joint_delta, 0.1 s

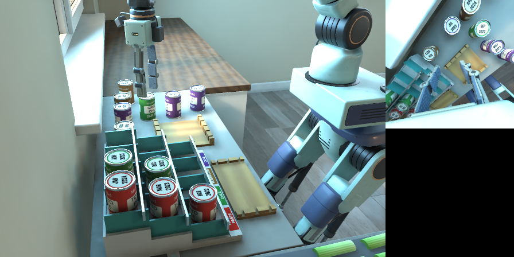R joints -14 37 -33 90 23 60 7, 560 -78 962, 0 1 -100, -54 -84 -1, 60. Torso joints 342. Base. Camera 635 792 1299, -20 -85 -48, -97 23 0

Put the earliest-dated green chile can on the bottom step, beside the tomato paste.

R562518489480512508497500 B500500500
